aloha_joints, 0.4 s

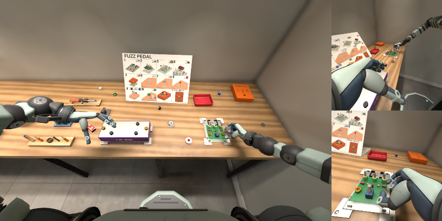R joints 137 83 4 117 -1 10 -43, 455 -313 48, 21 61 -77, 95 -32 0, 12, tips 14 22 91, 14 57 92, 5 36 62, -8 34 55. L joints 154 43 -19 111 -39 -58 -35, 354 238 225, -56 -51 -66, -67 75 -1, 81, tips 13 10 103, 18 -89 104, 3 -89 105, -11 -90 102. Torso joints 739. Base. Head 0 52. Camera 129 0 646, 62 0 -78, 0 -100 0
[2.688, 0.755, -0.335, 1.941, -0.672, -1.005, -0.611, 1.00, 0.013, 0.010, 0.103, 0.018, -0.089, 0.104, 0.003, -0.089, 0.105, -0.011, -0.090, 0.102, 2.390, 1.452, 0.066, 2.038, -0.026, 0.181, -0.748, 0.14, 0.014, 0.022, 0.091, 0.014, 0.057, 0.092, 0.005, 0.036, 0.062, -0.008, 0.034, 0.055, 0.739, 0.000, 0.000, 0.000, -0.001, 0.900]

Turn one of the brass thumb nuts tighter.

[2.688, 0.755, -0.335, 1.941, -0.672, -1.005, -0.611, 1.00, 0.013, 0.010, 0.103, 0.018, -0.089, 0.104, 0.003, -0.089, 0.105, -0.011, -0.090, 0.102, 2.138, 1.347, 0.163, 1.988, -0.200, 0.189, -0.724, 0.14, 0.014, 0.022, 0.091, 0.014, 0.057, 0.092, 0.005, 0.036, 0.062, -0.008, 0.034, 0.055, 0.739, 0.000, 0.000, 0.000, -0.002, 0.899]
